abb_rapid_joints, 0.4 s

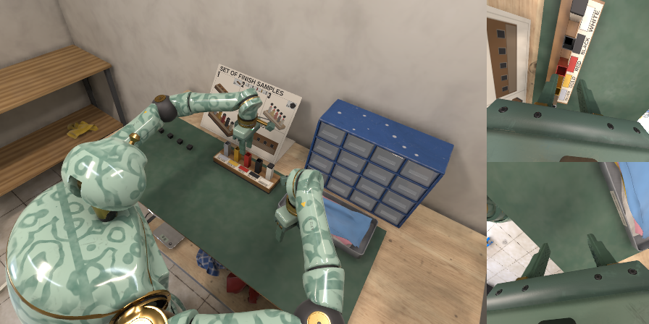R joints 116 35 -90 96 -118 121 110, 506 -162 162, -1 0 -100, 100 0 -1, 66. L joints 109 32 -85 73 -130 125 113, 593 210 144, 1 0 -100, -91 -41 -1, 35. Torso joints 274. Base. Camera 137 -433 884, 40 57 -72, 85 -53 5
T_ROB_R: MoveAbsJ [115.6,35.4,-89.7,95.9,-117.7,121.1,110.2], vmax, fine, tool0;
T_ROB_R: g_MoveTo 66.3;
T_ROB_L: MoveAbsJ [108.6,31.6,-85.1,73.2,-129.8,124.8,112.9], vmax, fine, tool0;
T_ROB_L: g_MoveTo 34.9;
Set_torso [273.6];
Set_base [0.0,0.0,0.0];

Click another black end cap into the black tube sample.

T_ROB_L: MoveAbsJ [109.8,48.7,-85.7,88.0,-129.0,126.8,111.2], vmax, fine, tool0;
Set_base [0.0,-0.1,0.0];
